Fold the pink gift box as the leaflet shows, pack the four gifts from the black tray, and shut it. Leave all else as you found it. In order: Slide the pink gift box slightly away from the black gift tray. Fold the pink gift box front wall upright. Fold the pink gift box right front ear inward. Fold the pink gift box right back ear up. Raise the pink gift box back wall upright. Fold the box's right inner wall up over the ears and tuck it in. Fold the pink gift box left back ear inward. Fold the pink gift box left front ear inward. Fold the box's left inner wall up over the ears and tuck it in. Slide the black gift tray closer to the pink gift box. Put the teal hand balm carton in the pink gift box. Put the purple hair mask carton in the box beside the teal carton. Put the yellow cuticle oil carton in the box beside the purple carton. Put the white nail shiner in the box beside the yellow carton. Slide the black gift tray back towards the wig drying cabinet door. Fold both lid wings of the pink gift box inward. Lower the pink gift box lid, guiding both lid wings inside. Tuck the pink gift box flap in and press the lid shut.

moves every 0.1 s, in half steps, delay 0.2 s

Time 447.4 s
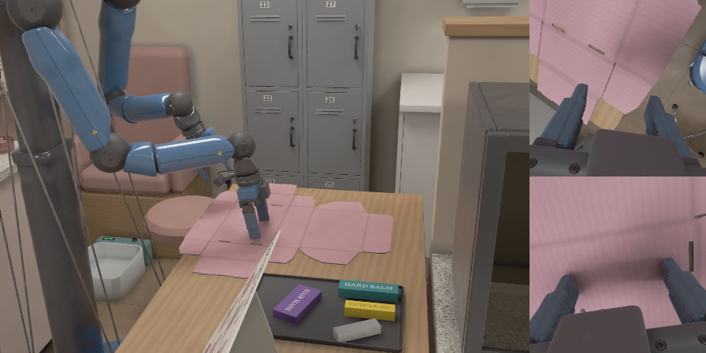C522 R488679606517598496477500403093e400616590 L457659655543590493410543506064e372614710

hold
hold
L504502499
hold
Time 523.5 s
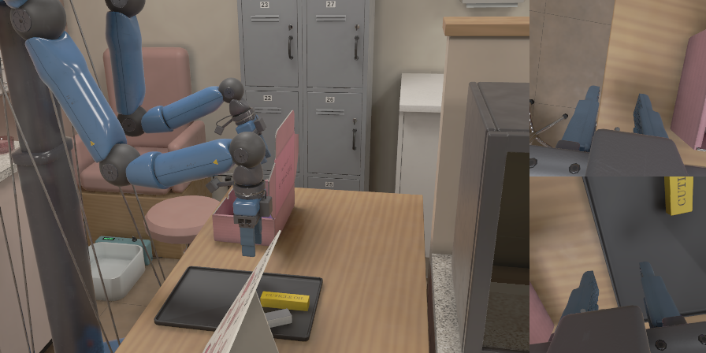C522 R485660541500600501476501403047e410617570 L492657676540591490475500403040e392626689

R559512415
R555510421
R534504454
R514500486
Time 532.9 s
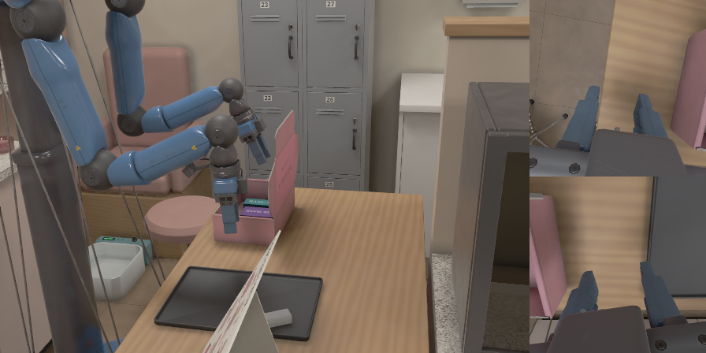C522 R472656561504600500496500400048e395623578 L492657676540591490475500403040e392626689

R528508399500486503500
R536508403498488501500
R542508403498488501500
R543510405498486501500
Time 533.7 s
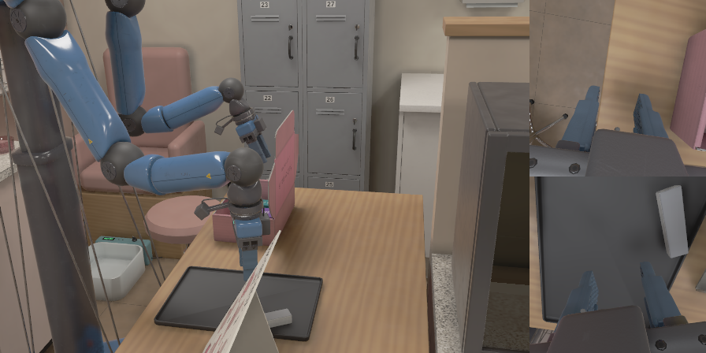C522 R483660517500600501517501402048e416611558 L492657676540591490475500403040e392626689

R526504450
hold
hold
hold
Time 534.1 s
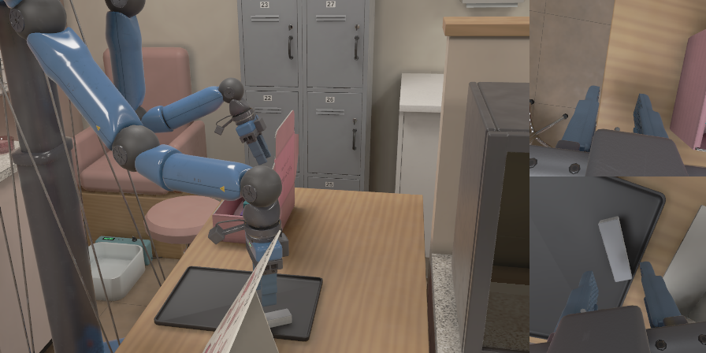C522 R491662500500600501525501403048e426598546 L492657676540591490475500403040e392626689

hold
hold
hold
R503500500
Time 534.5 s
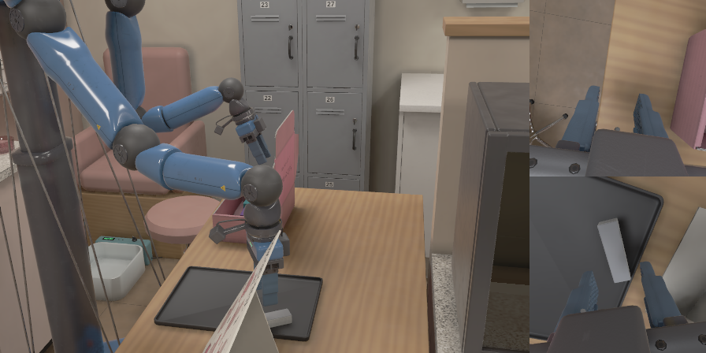C522 R491661500500600500525500403048e426598546 L492657676540591490475500403040e392626689

hold
hold
hold
R500522503500496500500
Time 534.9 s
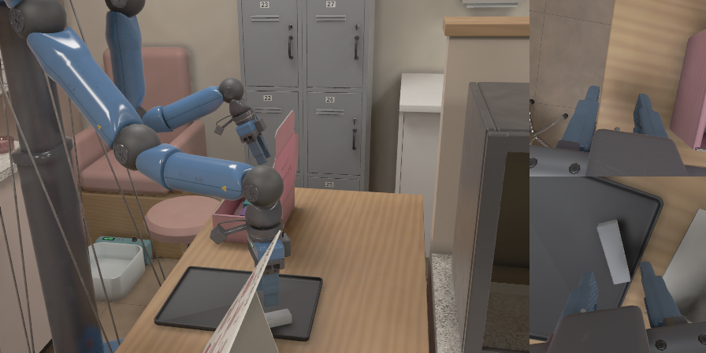C522 R492662500500600500525500403048e426598546 L492657676540591490475500403040e392626689

R501544507500494500500
R502550506500494500500
R503546503
R500540503500498500500
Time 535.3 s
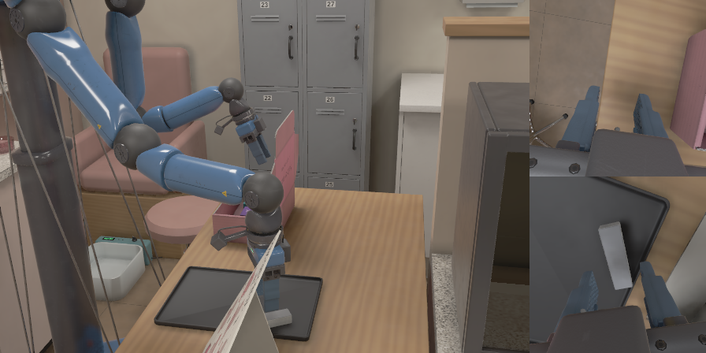C522 R492667501500600500527500404048e427598546 L492657676540591490475500403040e392626689

R500534503
R500518500
R500506500
hold
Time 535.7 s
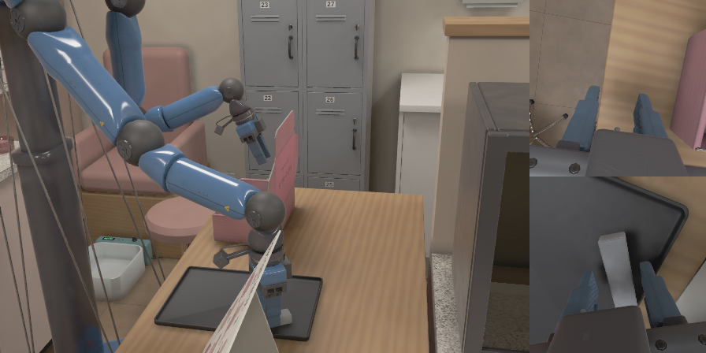C522 R492676502500600501529501404048e429595545 L492657676540591490475500403040e392626689

R500498500500500500497
hold
hold
R498500501
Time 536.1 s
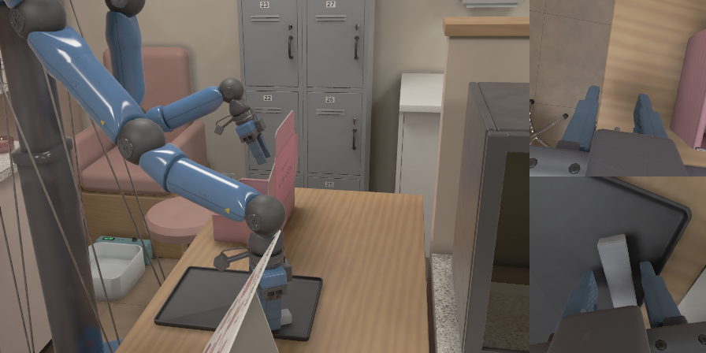C522 R492677502500600501529501404048e429595545 L492657676540591490475500403040e392626689

hold
R498500501500500500497
hold
R500500500500500500497
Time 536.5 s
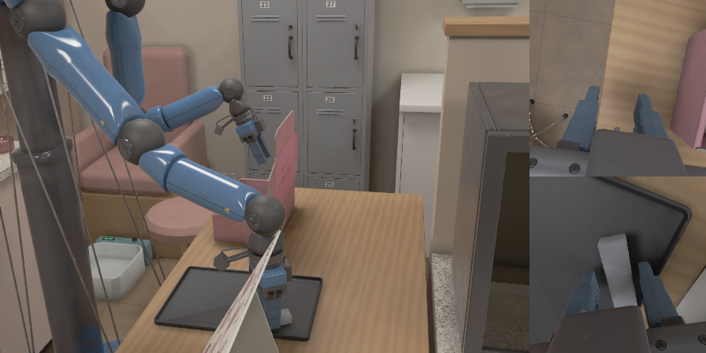C522 R492677502500600500529501404045e429595545 L492657676540591490475500403040e392626689

hold
R500498500500500500497
hold
R500500500500500500497
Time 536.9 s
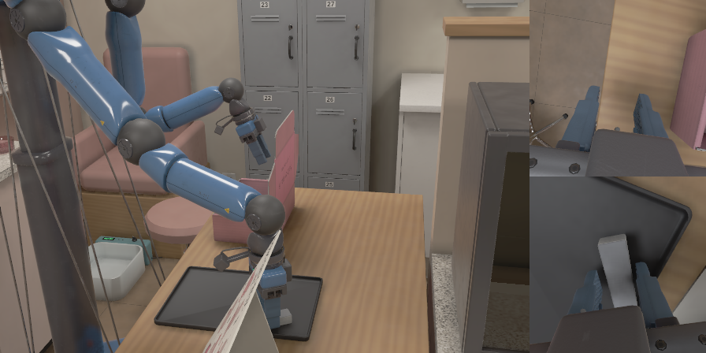C522 R492677502500600500529500404039e429595545 L492657676540591490475500403040e392626689

hold
R500498500500500500497
hold
R498500501500500500497
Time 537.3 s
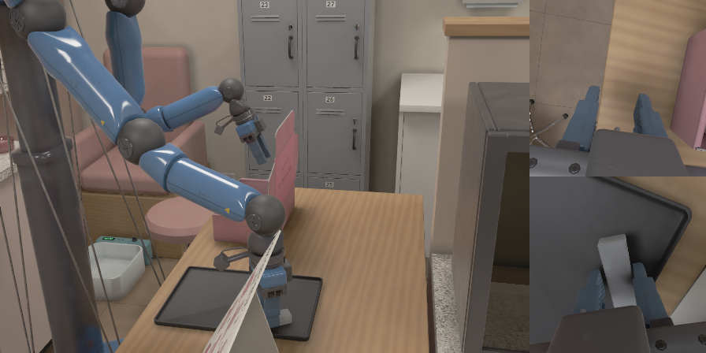C522 R492677502500600500529501404033e429595545 L492657676540591490475500403040e392626689

hold
R500500500500500500497
hold
R499500498500500500497
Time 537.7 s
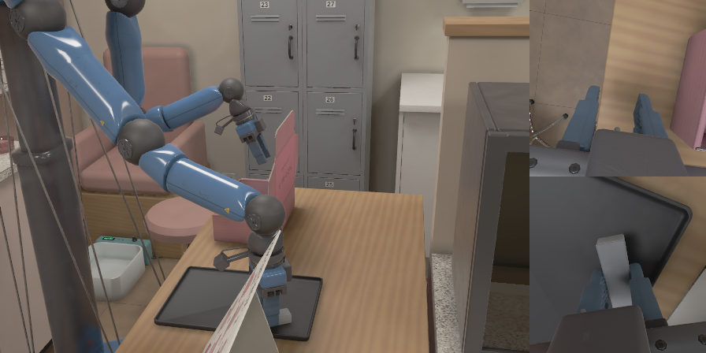C522 R492677502500600500529501404027e429595545 L492657676540591490475500403040e392626689

R499492498
R500456500
R500424500
R498442501
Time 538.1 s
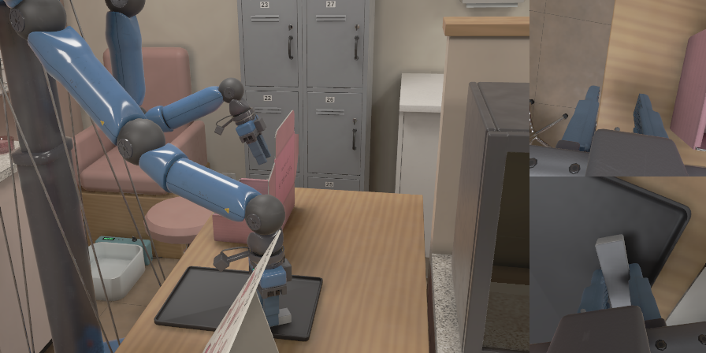C522 R492676501500600500529501404025e429595545 L492657676540591490475500403040e392626689

R498480501
hold
hold
hold
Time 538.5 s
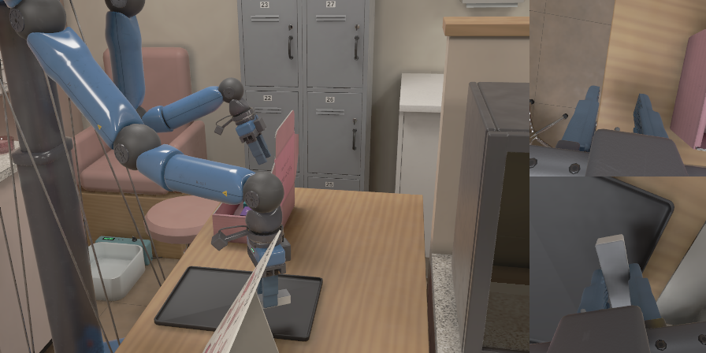C522 R492665502500600500529500404025e426598547 L492657676540591490475500403040e392626689

hold
R486492543500506500500
R472484583500514500500
R465484599500516500500
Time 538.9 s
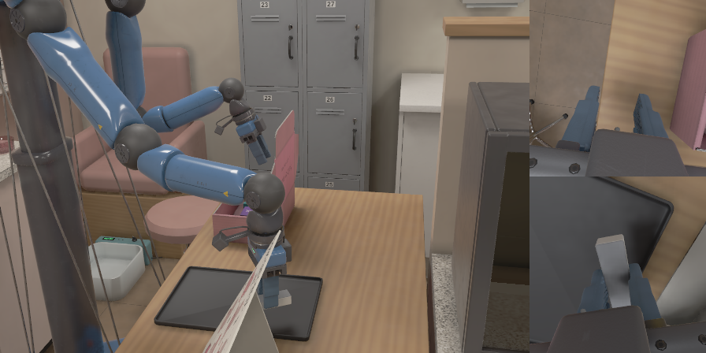C522 R492666501500600501529501404025e427598546 L492657676540591490475500403040e392626689

R468482599500516500500
R468484599500516500500
R468486596500516500500
R468486596501516502500
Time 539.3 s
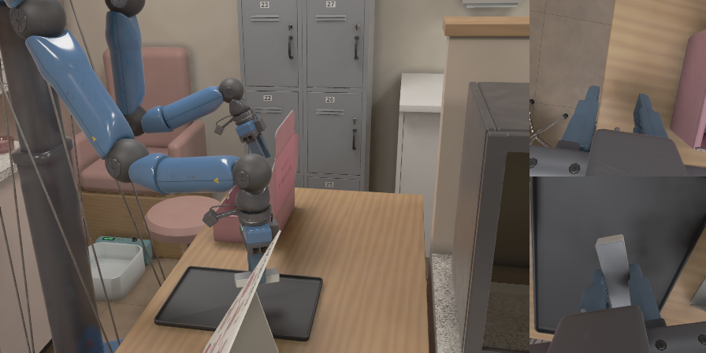C522 R486662521500600500518500402025e416611560 L492657676540591490475500403040e392626689

R468486596501516502500
R466484598500516500500
R468484599500516497500
R473486600501516494500
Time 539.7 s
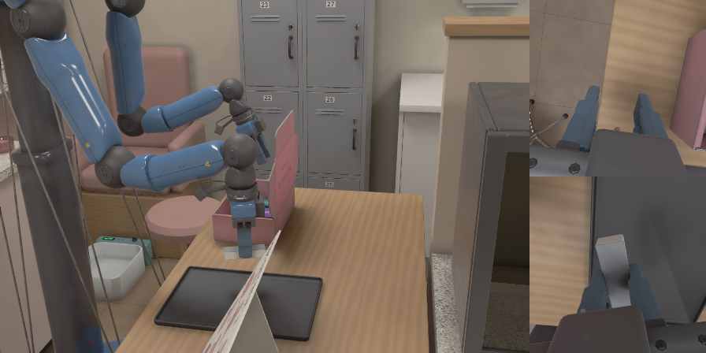C522 R479659542500600500506500400025e406618571 L492657676540591490475500403040e392626689

R482488601501516492500
R494490600502516493500
R507492600503516497500
R520496600504516502500
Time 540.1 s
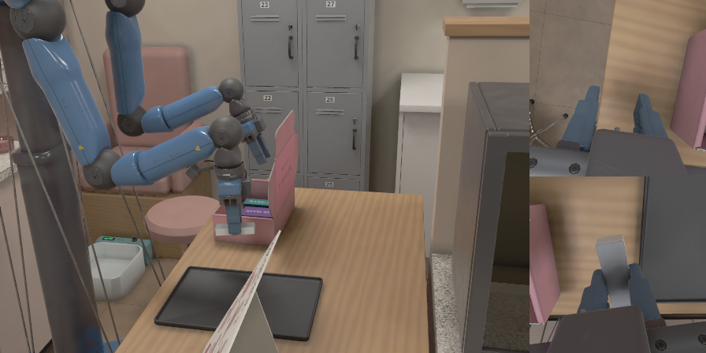C522 R474655564505600499494499400025e397623579 L492657676540591490475500403040e392626689

R529500598504516505500
R535502596502516506500
R534510589502516506500
R521532558502510506500
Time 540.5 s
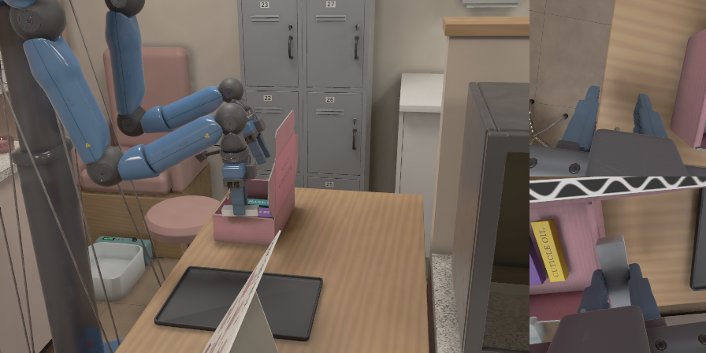C522 R477655586504600500482500402025e399622584 L492657676540591490475500403040e392626689

R509558524
R501574504
R499576498
R499564498500500500500
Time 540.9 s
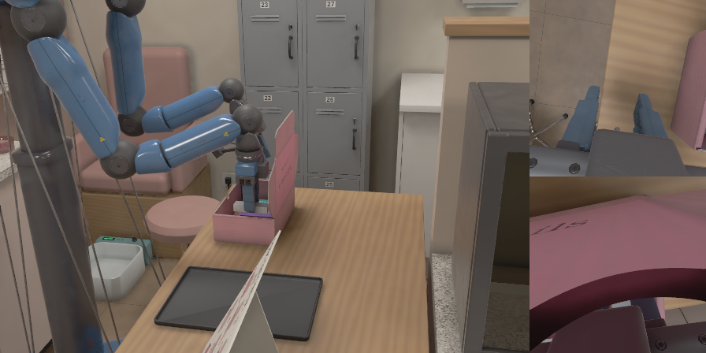C522 R483662599500600500474500403025e405620588 L492657676540591490475500403040e392626689

R500546500500500500508
R501524502
hold
hold
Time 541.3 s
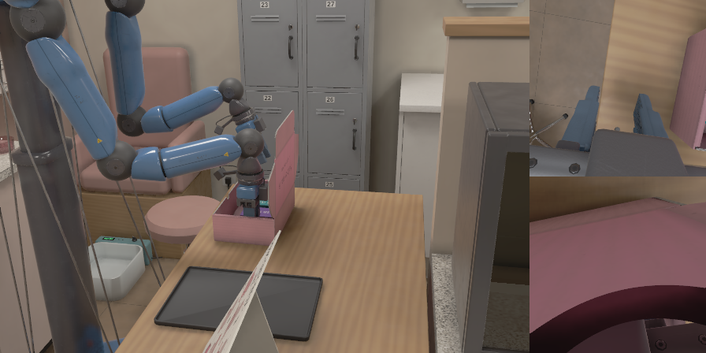C522 R483676599500600500474500403025e404620588 L492657676540591490475500403040e392626689

hold
hold
hold
hold
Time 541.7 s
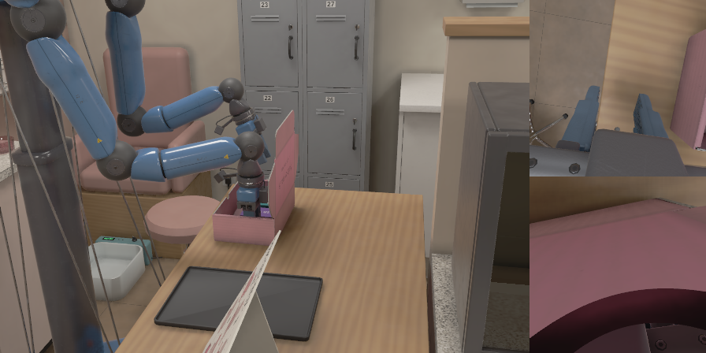C522 R483677599500600500474500403033e403621588 L492657676540591490475500403040e392626689

R499498498
hold
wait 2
R498452501
R496408501
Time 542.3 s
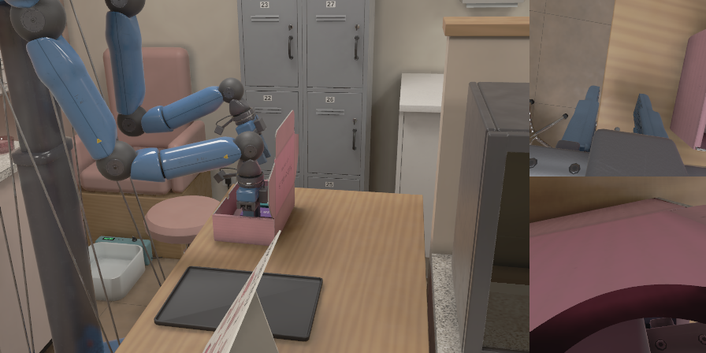C522 R482677599500600500474500403033e403621588 L492657676540591490475500403040e392626689

R494402499
R489418493500498500497
R482446478499486496500
R475474461499472493500
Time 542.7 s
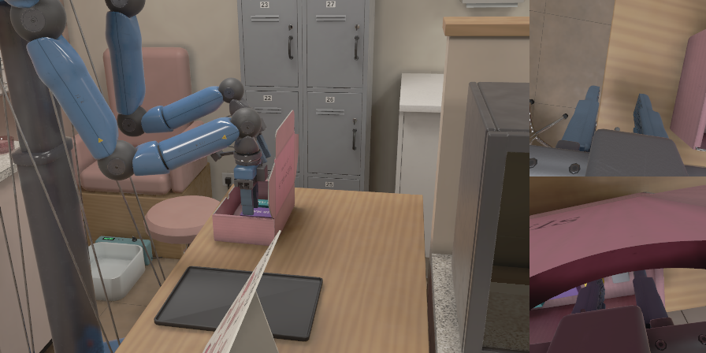C522 R481660598501600500475500403033e404620588 L492657676540591490475500403040e392626689

R468492449499464493500
R464498444498462494500
R464500444496462495500
R464500444496462498500
